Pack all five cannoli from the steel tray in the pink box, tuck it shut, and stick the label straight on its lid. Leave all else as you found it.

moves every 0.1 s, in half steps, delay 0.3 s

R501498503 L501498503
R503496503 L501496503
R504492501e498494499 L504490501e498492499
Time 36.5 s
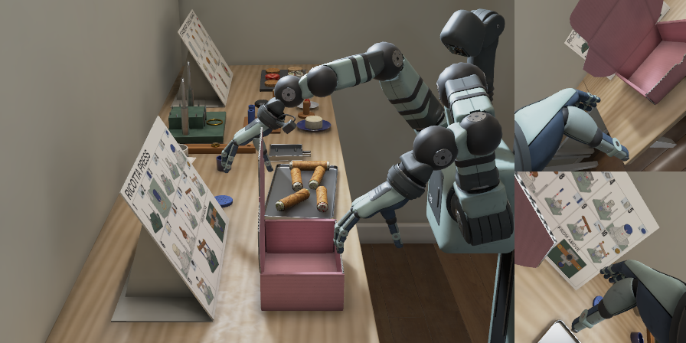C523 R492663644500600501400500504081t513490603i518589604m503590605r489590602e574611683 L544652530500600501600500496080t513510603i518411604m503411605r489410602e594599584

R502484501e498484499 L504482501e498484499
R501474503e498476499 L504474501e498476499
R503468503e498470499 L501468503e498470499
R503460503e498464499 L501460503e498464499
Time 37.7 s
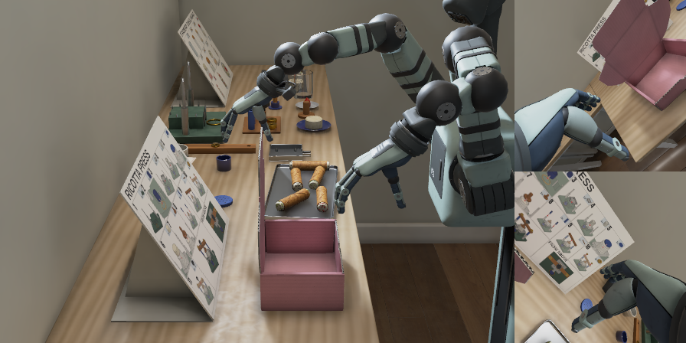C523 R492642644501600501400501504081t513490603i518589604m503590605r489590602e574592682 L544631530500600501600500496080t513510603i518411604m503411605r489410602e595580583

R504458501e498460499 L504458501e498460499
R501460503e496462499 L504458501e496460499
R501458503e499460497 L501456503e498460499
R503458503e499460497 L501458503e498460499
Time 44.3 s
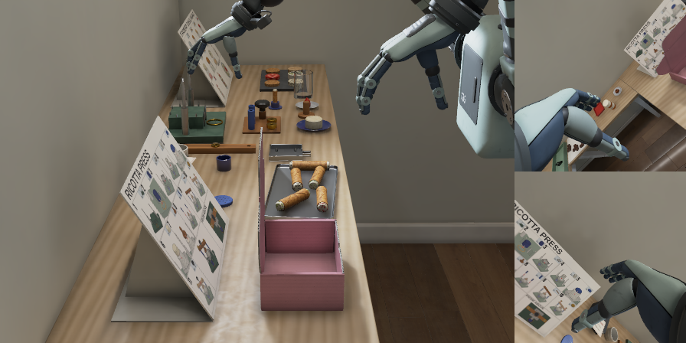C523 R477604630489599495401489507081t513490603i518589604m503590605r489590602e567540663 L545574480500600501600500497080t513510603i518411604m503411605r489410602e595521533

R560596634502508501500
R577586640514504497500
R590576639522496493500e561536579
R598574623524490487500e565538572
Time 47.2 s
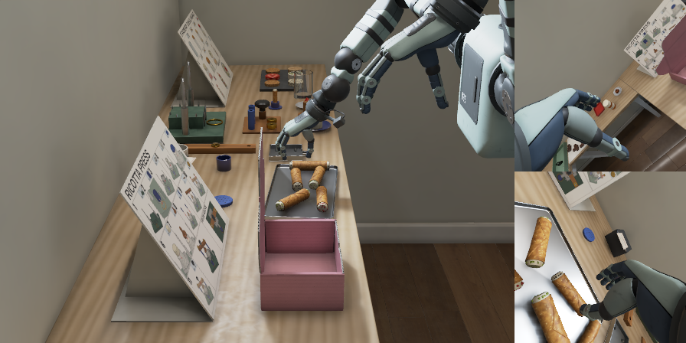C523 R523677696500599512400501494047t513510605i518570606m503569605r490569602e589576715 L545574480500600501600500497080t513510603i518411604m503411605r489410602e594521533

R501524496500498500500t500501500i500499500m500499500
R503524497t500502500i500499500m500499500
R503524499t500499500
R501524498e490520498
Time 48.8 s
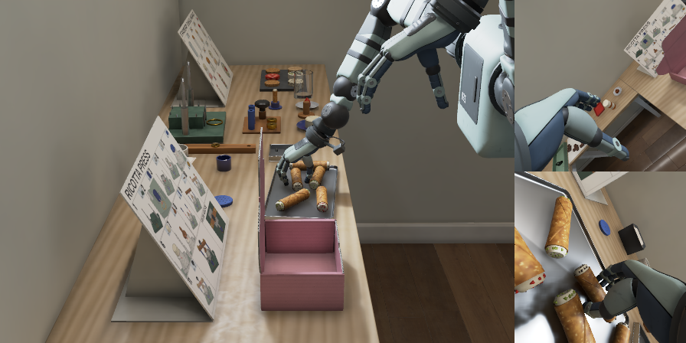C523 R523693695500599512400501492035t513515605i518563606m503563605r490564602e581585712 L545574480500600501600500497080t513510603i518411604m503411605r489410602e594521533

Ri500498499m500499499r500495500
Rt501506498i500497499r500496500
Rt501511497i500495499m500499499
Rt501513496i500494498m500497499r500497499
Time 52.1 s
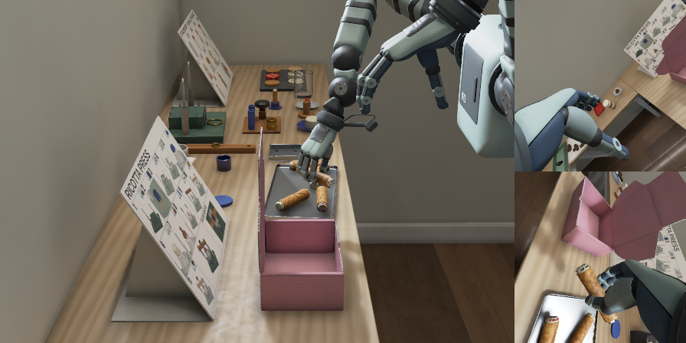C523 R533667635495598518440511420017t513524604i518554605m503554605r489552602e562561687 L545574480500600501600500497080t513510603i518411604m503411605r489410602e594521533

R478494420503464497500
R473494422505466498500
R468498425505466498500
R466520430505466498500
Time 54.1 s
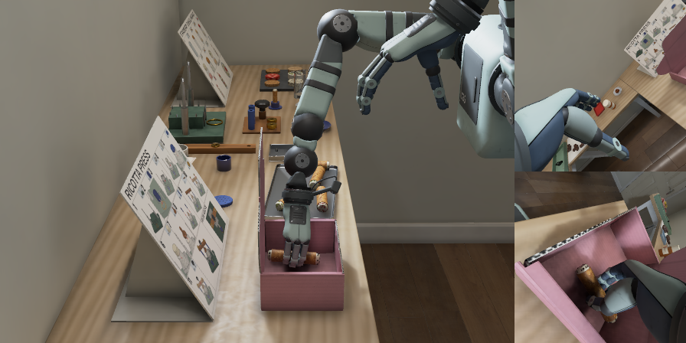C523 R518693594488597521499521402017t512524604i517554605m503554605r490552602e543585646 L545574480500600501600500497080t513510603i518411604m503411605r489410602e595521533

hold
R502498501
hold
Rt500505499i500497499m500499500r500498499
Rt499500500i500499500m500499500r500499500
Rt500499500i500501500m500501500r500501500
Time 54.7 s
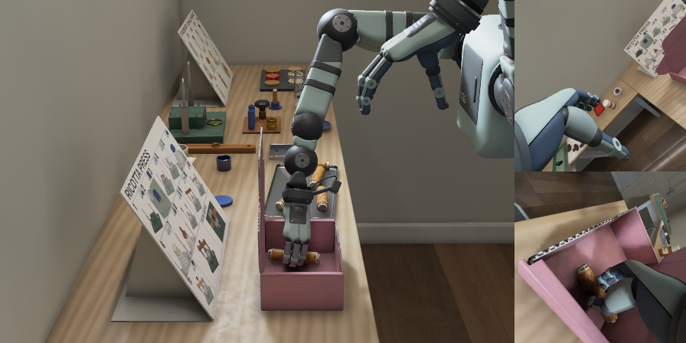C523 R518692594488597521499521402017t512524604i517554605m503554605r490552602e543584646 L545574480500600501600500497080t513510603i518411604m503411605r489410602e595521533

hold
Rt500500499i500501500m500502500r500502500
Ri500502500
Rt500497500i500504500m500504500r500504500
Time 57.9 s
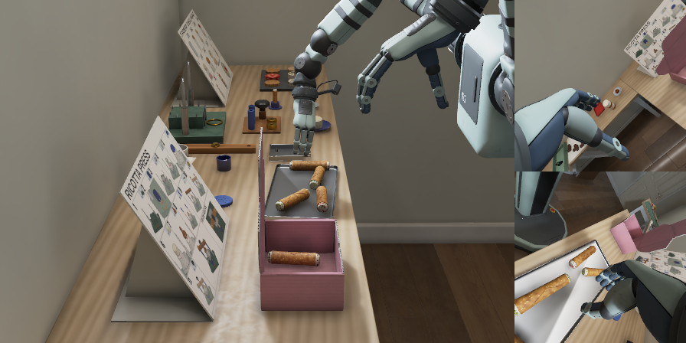C523 R529669697488598516497516401043t512512605i517567605m503568605r489568603e579565706 L545574480500600501600500497080t513510603i518411604m503411605r489410602e594521533

R517546570
R510540542500500500500
R505518515
hold
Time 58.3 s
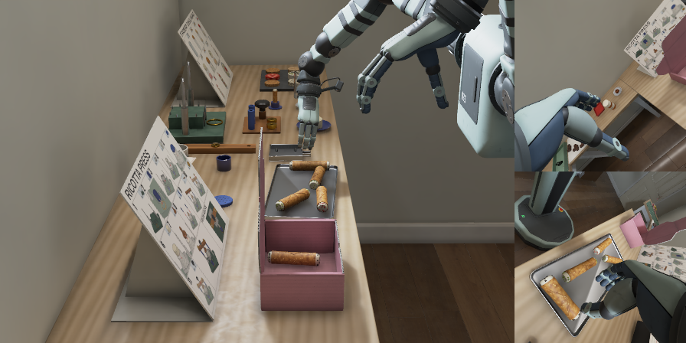C523 R533676717488598515497515401043t512512605i517567605m503568605r489568603e580575710 L545574480500600501600500497080t513510603i518411604m503411605r489410602e594521533

hold
hold
hold
hold
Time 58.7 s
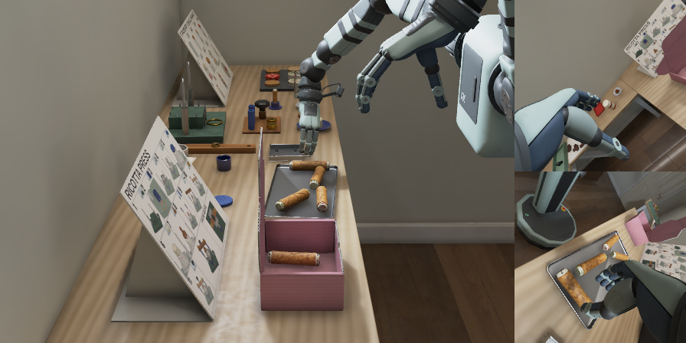C523 R533679719488598515497515401043t512512605i517567605m503568605r489568603e580577710 L545574480500600501600500497080t513510603i518411604m503411605r489410602e594521533

R499498496
hold
R501498496
hold
hold
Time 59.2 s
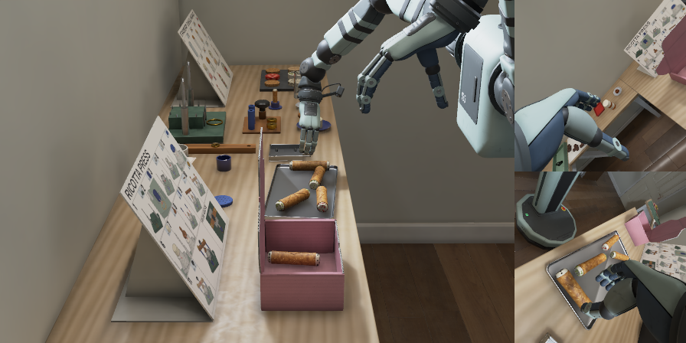C523 R533679719488598515497515401043t512512605i517567605m503568605r489568603e580577710 L545574480500600501600500497080t513510603i518411604m503411605r489410602e594521533

R504526501
R505554504499502502500
R505554504
R504540501500502500500
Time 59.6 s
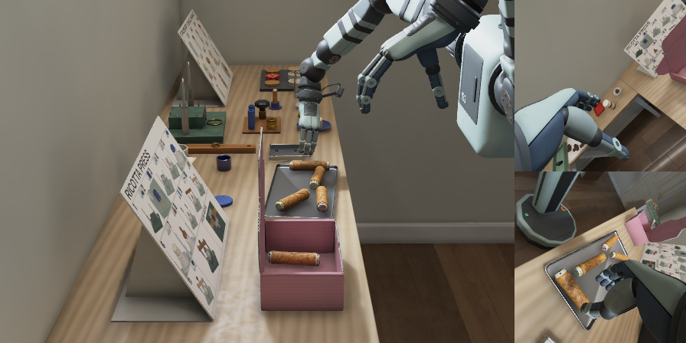C523 R533681719488598515497515401043t512512605i517567605m503568605r489568603e579579710 L546574480500600501600500497080t513510603i518411604m503411605r489410602e594521533

R503530499
R503522497
R503510497
hold
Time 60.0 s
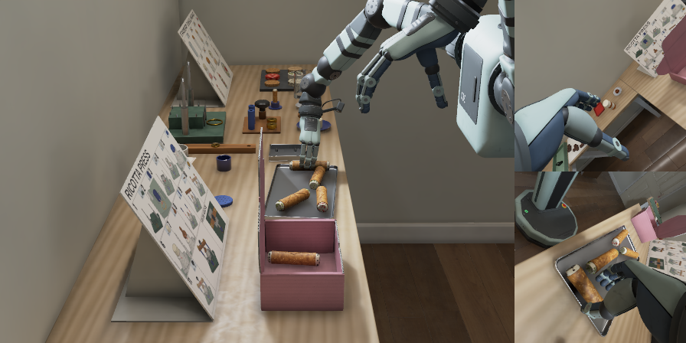C523 R534691719489598515496514401043t512512605i517567605m503568605r489568603e577588710 L545574480500600501600500497080t513510603i518411604m503411605r489410602e594521533

hold
Rt501504499i500498500m500499500r500498500
Rt501508499i500495500m500495500r500494500
Rt500510500i500491500m500492500r500491500
Rt500511500i500490500m500490500r500490500
Rt500509500i500492500m500489500r500492500
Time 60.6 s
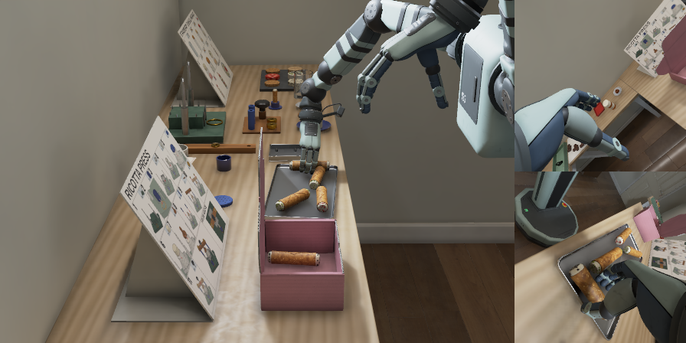C523 R534693719488598515496515401040t513514604i517566605m503567605r490567603e577589710 L545574480500600501600500497080t513510603i518411604m503411605r489410602e594521533

Rt500498500i500499500m500495500r500494500
Rt500503499i500497499m500501500r500496500
Rt500509497i500496498m500501499
Rt501513497i500494499m500499499r500498499
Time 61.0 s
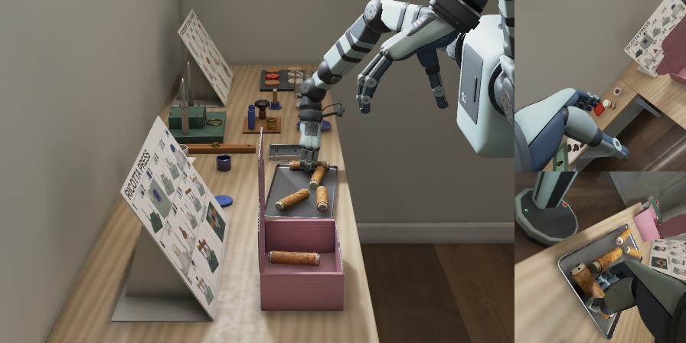C523 R534693719488598515496515401023t513521605i517557606m503557606r489556603e577589710 L545574480500600501600500497080t513510603i518411604m503411605r489410602e594521533

Ri500494499r500497499
Ri500492498
R503498499m500498499
Rt500510497
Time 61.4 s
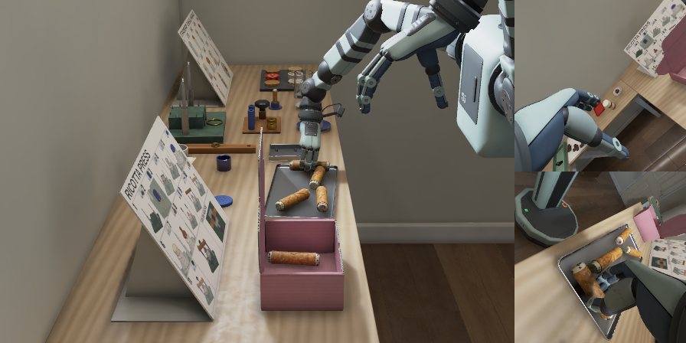C523 R534693719488598515496515401021t513523604i517557605m503557605r489555603e577589710 L545574480500600501600500497080t513510603i518411604m503411605r489410602e594521533

hold
Rr501497499
R501496498
R502480494
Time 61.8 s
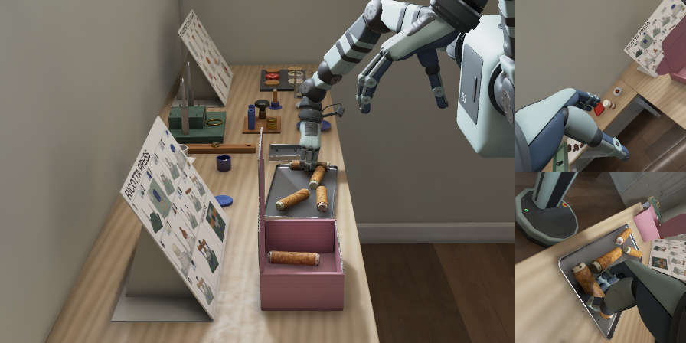C523 R534693719488598515496515401019t513524604i517555605m503556604r489554603e577589710 L545574480500600501600500497080t513510603i518411604m503411605r489410602e594521533

R501460485
R499446461e512448502
R499444438e514438497
R498452416
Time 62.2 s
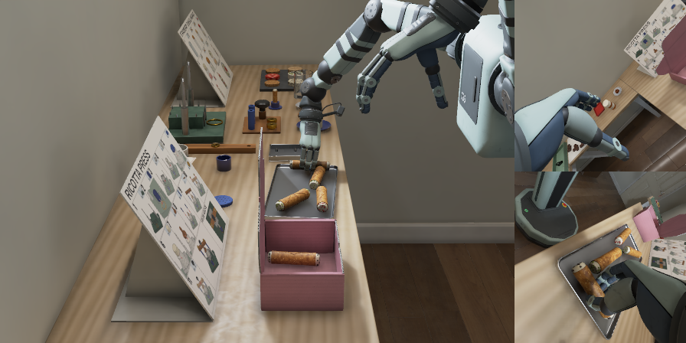C523 R534690719488598515495515401019t513524604i517555605m503556604r490553602e578585710 L545574480500600501600500497080t513510603i518411604m503411605r489410602e594521533

R497464401
R496474394501502498500
R496482392
R496484392500500500500
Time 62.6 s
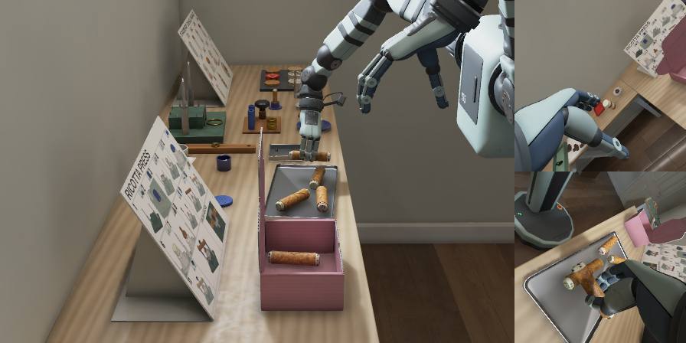C523 R533680704488598515496515401018t513525604i517555605m503556604r490553602e579572709 L546574480500600501600500497080t513510603i518411604m503411605r489410602e595521533

R499484391e478482477
R499484391500500500500t499509498e473486473
R501484392501500498500e468490470
R503484391e463488461
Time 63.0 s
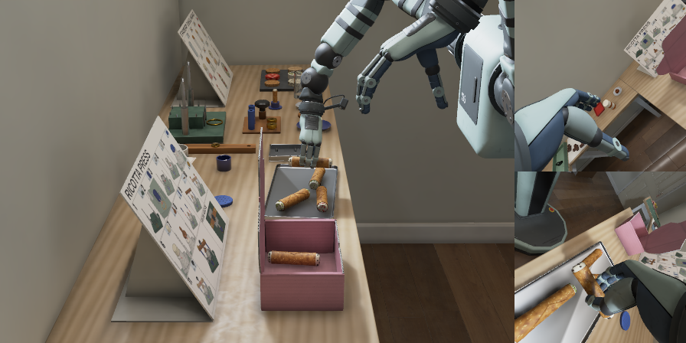C523 R532676680489598516495516401018t513525604i517555605m503556604r490553602e575566704 L545574480500600501600500497080t513510603i518411604m503411605r489410602e594521533

R503484391501500498500e461488456
R503484393
R501484392
R496486392502498501500
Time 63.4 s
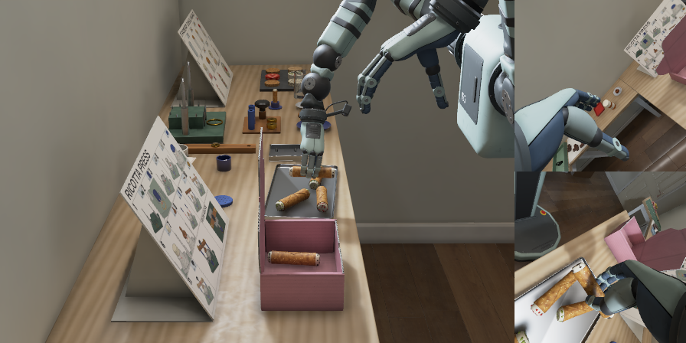C523 R532672657490598517496517402019t513524604i517555605m503556604r490553602e568563695 L545574480500600501600500497080t513510603i518411604m503411605r489410602e594521533

R490486392
R483488394
R478486394500498500500
R478486396
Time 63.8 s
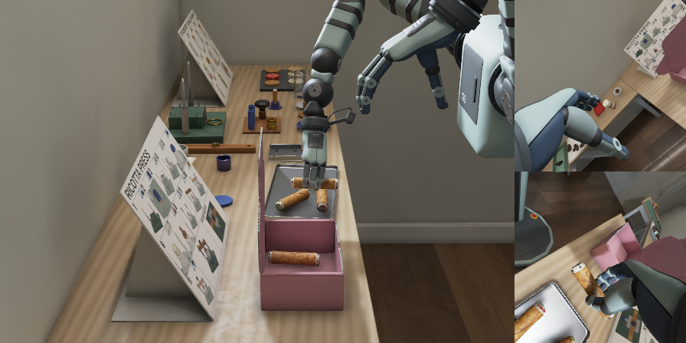C523 R531669633490598519497519402019t513524604i517555605m503556604r490553602e558561681 L545574480500600501600500497080t513510603i518411604m503411605r489410602e594521533

R477488398501498503500e473510422
R477498398
R476514402499498502500
R477542415499498502500
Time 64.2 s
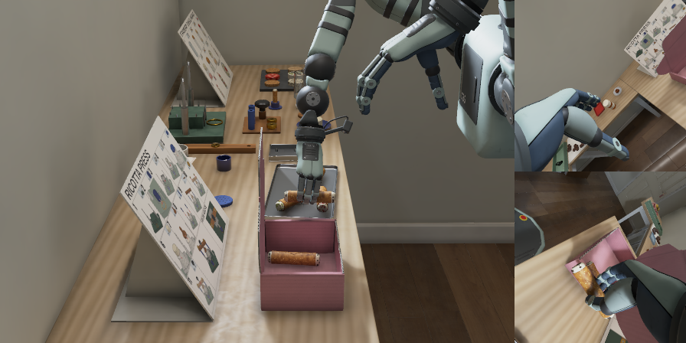C523 R525667610490598520498520402019t513524604i517555605m503556604r490553602e551562663 L545574480500600501600500497080t513510603i518411604m503411605r489410602e594521533

R481566434499498504500
R489580460
R494582481
R500568494
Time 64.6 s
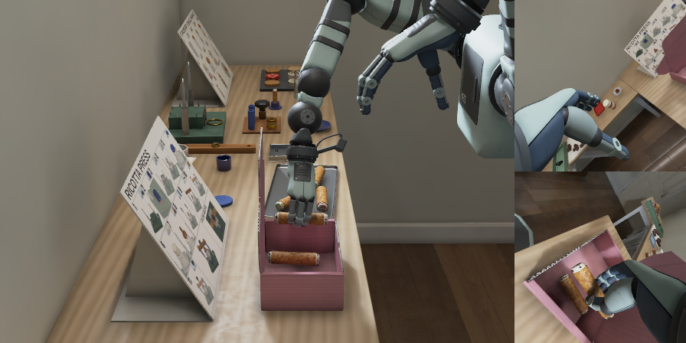C523 R520673590489597521499520402019t513524604i517555605m503556604r490553602e545572646 L545574479500600501600500497080t513510603i518411604m503411605r489410602e595521533

R502550501
R504528508
R504510512
R502500511
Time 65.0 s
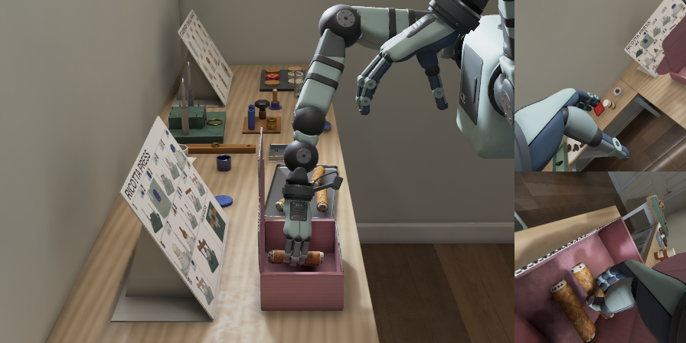C523 R518690586488597520499520402019t513524604i517555605m503556604r490553602e543585640 L545574480500600501600500497080t513510603i518411604m503411605r489410602e595521533

hold
hold
hold
hold
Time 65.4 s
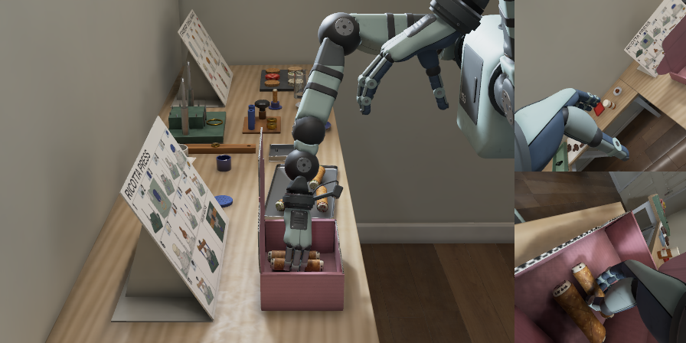C523 R518692587488597520499520402019t513524604i517555605m503556604r490553602e543586641 L545574480500600501600500497080t513510603i518411604m503411605r489410602e595521533

hold
R502498505
hold
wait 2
Rt499505499i500497499r500499499
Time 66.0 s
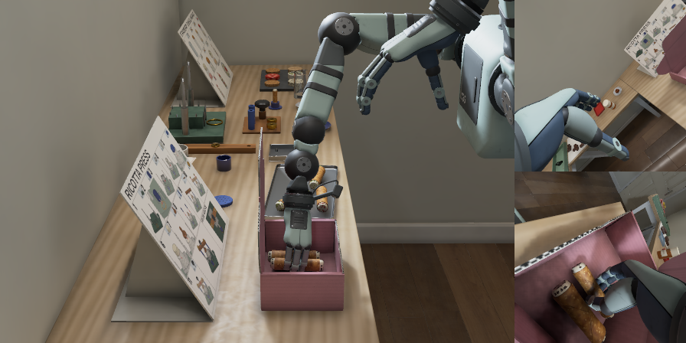C523 R518692588488597520499520402019t513524604i517555605m503556604r490553602e543585642 L545574480500600501600500497080t513510603i518411604m503411605r489410602e595521533

Rt499500500i500499500m500499500r500499500
Rt500499500i500501500m500501500r500501500
R503500503i500501500
Rt500500499i500501500m500502500r500501500
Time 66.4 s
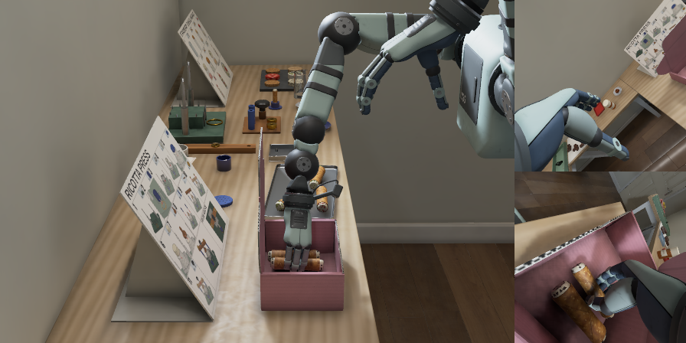C523 R518692588488597520499520402020t513524604i517555605m503556604r490554602e543585642 L545574480500600501600500497080t513510603i518411604m503411605r489410602e595521533

Rt500499500i500501500m500502500r500502500
Rt500497500i500503500m500503500r500503500
Rm500502500
Rm500500499
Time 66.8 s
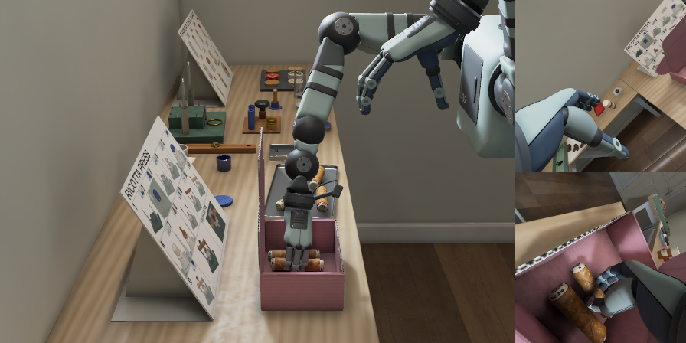C523 R519692588488597520499520402023t513522604i517558605m503558604r490555602e543585642 L545574480500600501600500497080t513510603i518411604m503411605r489410602e595521533

Rt500499500i500499500m500499500
R501484503i500499500e501492504
R501456503e502472511
R502430507500498500500e507448517
